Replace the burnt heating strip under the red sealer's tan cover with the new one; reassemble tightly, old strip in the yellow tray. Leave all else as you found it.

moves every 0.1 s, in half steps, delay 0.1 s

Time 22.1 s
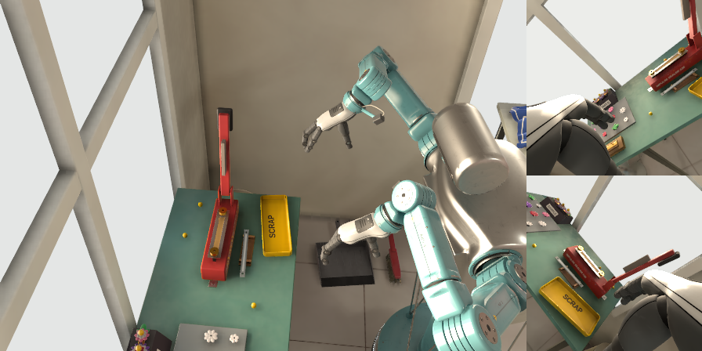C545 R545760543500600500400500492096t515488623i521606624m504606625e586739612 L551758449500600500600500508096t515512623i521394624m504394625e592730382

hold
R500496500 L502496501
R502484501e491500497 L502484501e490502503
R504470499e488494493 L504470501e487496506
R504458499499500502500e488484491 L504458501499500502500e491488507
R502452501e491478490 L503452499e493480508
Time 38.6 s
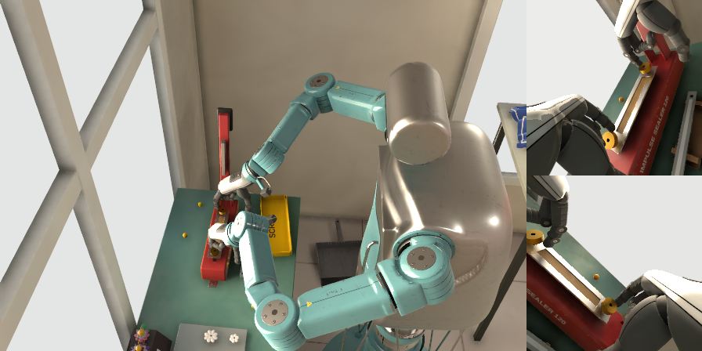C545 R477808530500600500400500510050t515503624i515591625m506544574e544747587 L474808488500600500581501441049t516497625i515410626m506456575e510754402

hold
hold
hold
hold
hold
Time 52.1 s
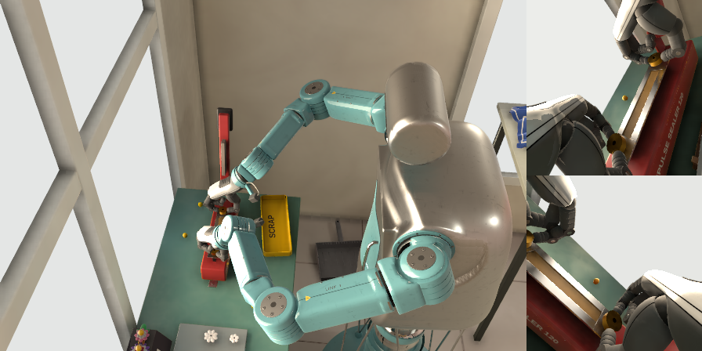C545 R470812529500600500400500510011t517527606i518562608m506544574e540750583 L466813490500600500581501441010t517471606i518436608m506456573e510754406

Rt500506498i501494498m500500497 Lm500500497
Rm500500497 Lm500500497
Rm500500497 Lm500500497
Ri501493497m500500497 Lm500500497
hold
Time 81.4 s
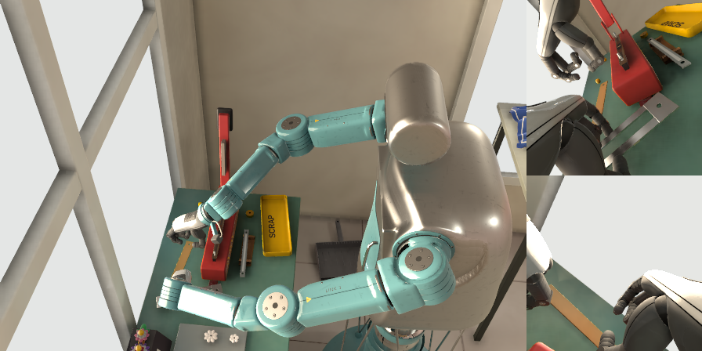C545 R448812500494600501402494519015t517524607i517566608m506543574e523753547 L450828464507600504523502403018t516476606i517431608m506455563e511759412

R584494545501490498500t500501500
R578504543501490498500t500502499i501496499
R559512532t500501500i500499500
R537516520501496498500t500502499i500498499
R516512508t500501500i499502500
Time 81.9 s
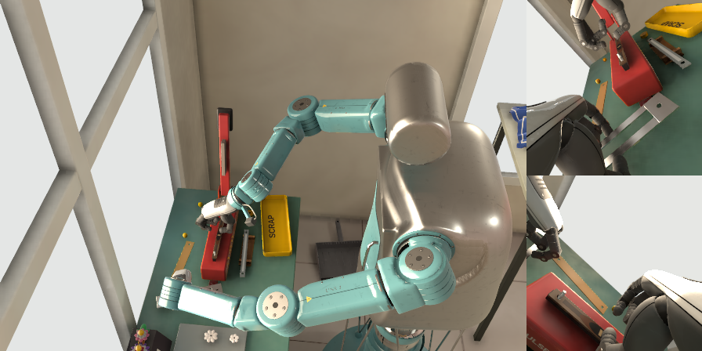C545 R467811510493600501401493511011t517527606i518564607m506543574e531753569 L450828465507600504523502403018t516476606i517431608m506455563e511759412

R506506502e502494505
hold
hold
hold
R500510500
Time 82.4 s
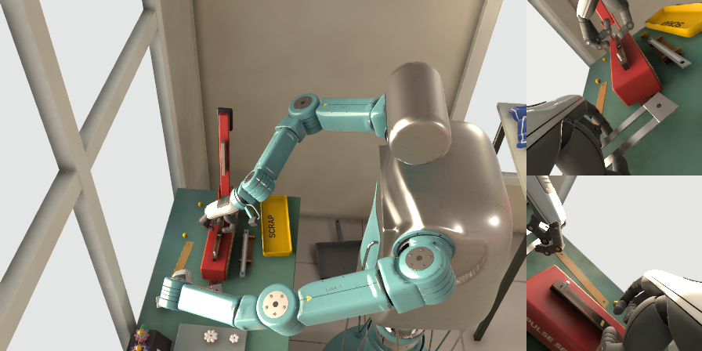C545 R468812510494600501401494511011t517528606i517566607m507543574e532753570 L450828464507600504523502403018t516476606i517431608m506455563e511759412

R500520500
R500524500
R500522500
R500514500
hold
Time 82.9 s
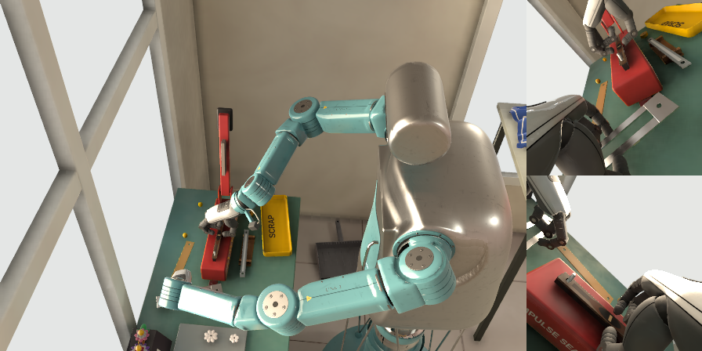C545 R468817510494600501401494511011t517528606i517566607m506543574e533755569 L450828464507600504523502403018t516476606i517431608m506455563e511759412

hold
Rt500503500i500498500
Rt500505500i500496500
hold
Ri500495500
Ri500495500
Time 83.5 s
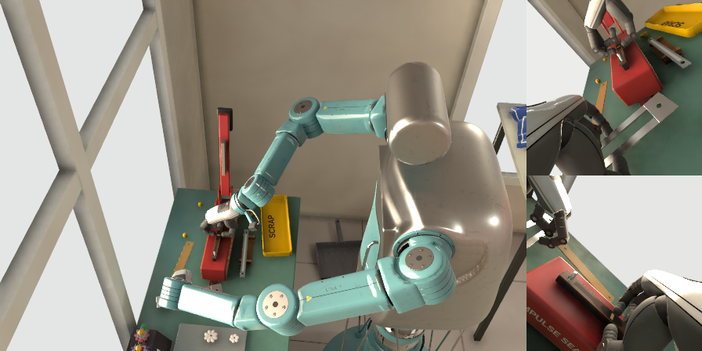C545 R468817510494600501401494511005t517532606i518562607m507543574e533756569 L450828464507600504523502403018t516476606i517431608m506455563e511759412

Rt500499500
Rt500498500i500499500
Rt500500499i500499499m500500499
Rt500502499m500500497
Rt501503499i501497499
Rm500500497
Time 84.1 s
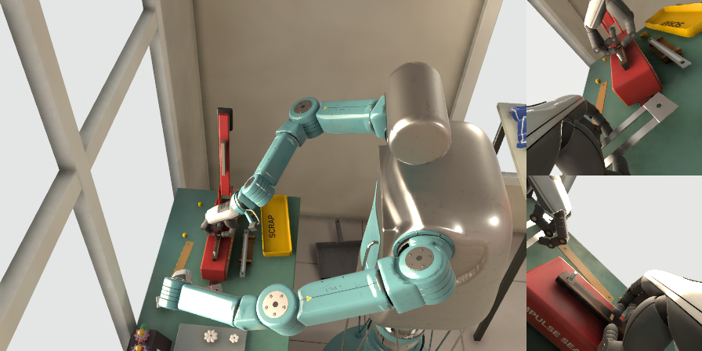C545 R468817510494600501401494511004t517532606i518559607m507543572e533756569 L450828464507600504523502403018t516476606i517431608m506455563e511759412

Rm500500497
Rt500502499i500497499m500500497
Rm500500497
R498498499500496500500t500502499
R498496499500490500500m500501498
R500492500500496500500
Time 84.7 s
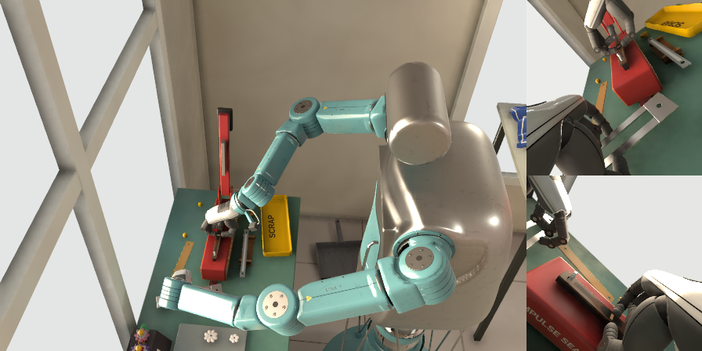C545 R468817510494600501401494510003t518533606i518558608m507543567e533756569 L450828464507600504523502403018t516476606i517431608m506455563e511759412

R500490500500512500500
R501488498
R501488498500494500500
R500486500
R500486500500506500500
